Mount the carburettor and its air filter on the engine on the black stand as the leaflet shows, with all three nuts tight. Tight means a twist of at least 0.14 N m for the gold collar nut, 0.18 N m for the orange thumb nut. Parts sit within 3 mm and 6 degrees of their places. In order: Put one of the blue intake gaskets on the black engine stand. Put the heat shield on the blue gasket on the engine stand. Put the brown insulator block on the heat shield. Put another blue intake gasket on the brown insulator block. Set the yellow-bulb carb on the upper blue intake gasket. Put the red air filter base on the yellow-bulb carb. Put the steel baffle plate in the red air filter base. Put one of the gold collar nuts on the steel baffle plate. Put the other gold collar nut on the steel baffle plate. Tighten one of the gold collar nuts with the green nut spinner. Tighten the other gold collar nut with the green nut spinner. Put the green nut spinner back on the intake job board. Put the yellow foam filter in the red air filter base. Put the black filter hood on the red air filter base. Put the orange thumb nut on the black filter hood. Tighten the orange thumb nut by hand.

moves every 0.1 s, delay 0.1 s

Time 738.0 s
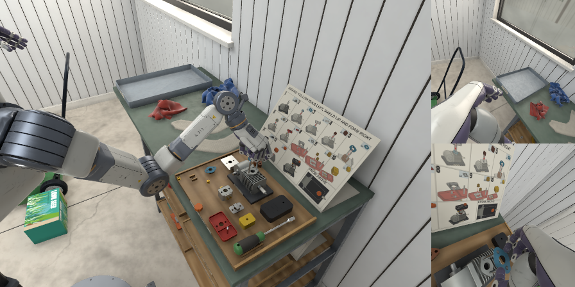C539 R532645410500600499587499451017t517524606i518567608m506544567r490541560l479540555e449641386 L323574482576564508519490402096t515512623i521394624m504394625r487393622l472396602e237589412

Rt500502499i501495498r499501499l500500499
Ri501494497m500501499r499501498
Rt500503499m500501498l500501498
Rt500504499i501493497m500500497r500501498
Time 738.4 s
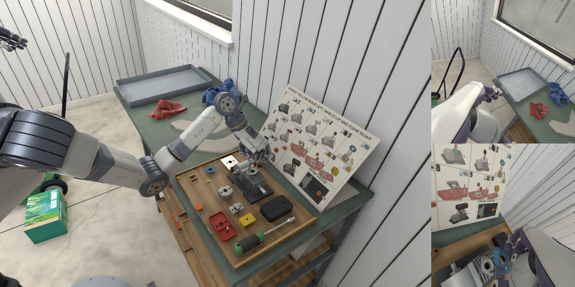C539 R532646410500600499587499451017t517524607i517567608m506544567r490542559l478541554e449641386 L323574482576564508519490402096t515512623i521394624m504394625r487393622l472396602e237589412

R500500500502500499500
R500501500505500497500m500500498r500501498l500500498
R500503500509500495500
R499504499512500494500
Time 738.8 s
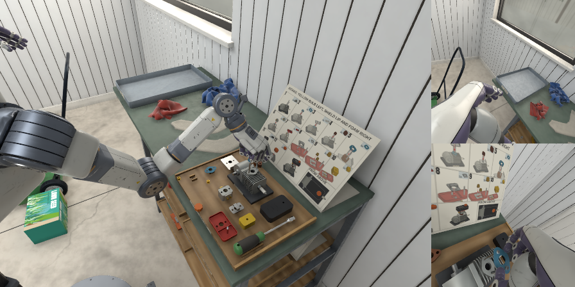C539 R532646410503600504587499451017t517524607i517567608m506544564r490543557l478541551e448641386 L323574482576564508519490402096t515512623i521394624m504394625r487393622l472396602e237589412

R499504499515500493500
R500504499515500492500
R500505500515500491500e483513485
R500506500515500491500t501502498i501495498e487515477
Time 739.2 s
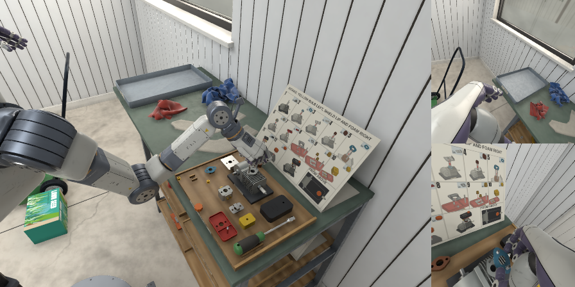C539 R532647410512597523587500451017t516524607i517567607m506545563r490543556l478541551e442645383 L323574482576564508519490402096t515512623i521394624m504394625r487393622l472396602e237589412

R500507499515500492500t500501499i500496499m500500501r500499501l501500501e490516471
R500508499514500493500m500500502r500499502l501500502e491515468
R500512500511500494500e494513468
R500513500507500496500t500501499m500500502r500500502l500499502e498510469
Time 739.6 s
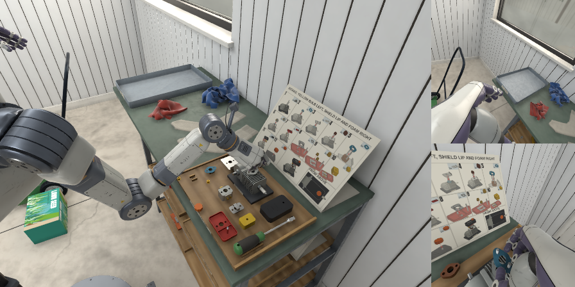C539 R532649410522589541587500451017t516524606i517568608m506544565r490542558l479541552e437651373 L323574482576564508519489402096t515512623i521394624m504394625r487393622l472396602e237589412

R500518500504500498500e502508471
R501522501e504506472
R501522501e505504473
R501520501e507502474
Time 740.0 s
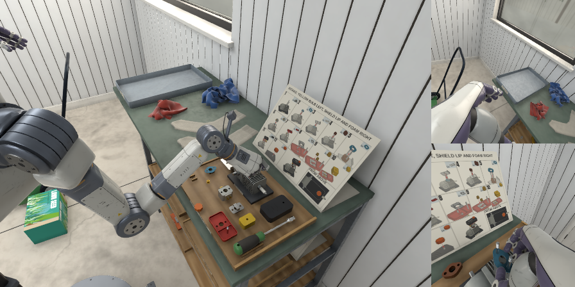C539 R532654410525586545587500451017t516524606i517568608m506544566r490542559l478540554e438655361 L323574482576564508519490402096t515512623i521394624m504394625r487393622l472396602e237589412

R501515500i501494497e506501480
R501510500e504501489
Rt500503499i501493497m500500498r500500498l501501499
hold
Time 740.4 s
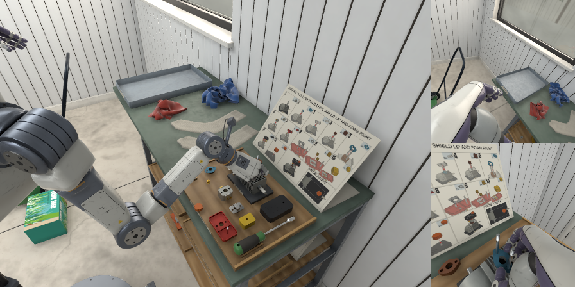C539 R532660410525586545587500451018t516524606i517568608m506544566r490542559l478540554e440655354 L323574482576564508519490402096t515512623i521394624m504394625r487393622l472396602e237589412

R500500501
Rt500503499i501495498m500500499r500501499l500500499
Rt500501499i500498499m500500501r500501500l499500500
Rt500499500i500501500m500500501r500500501l500500501
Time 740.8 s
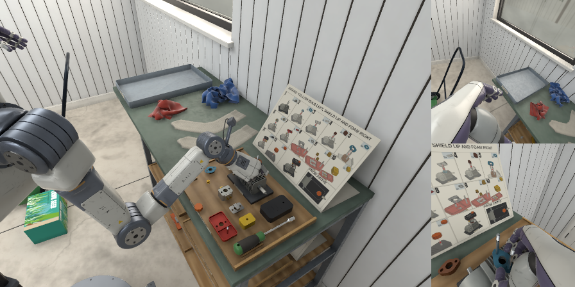C539 R532660410525586545587500451017t516524607i517568608m506544564r490542558l479541552e440655354 L323574482576564508519490402096t515512623i521394624m504394625r487393622l472396602e237589412

Rt500496500i500503500
Rt499494500i500505500
Rt500496500i499507500m500499504r500500502l500500502
Rm500500506r500500503l500500503
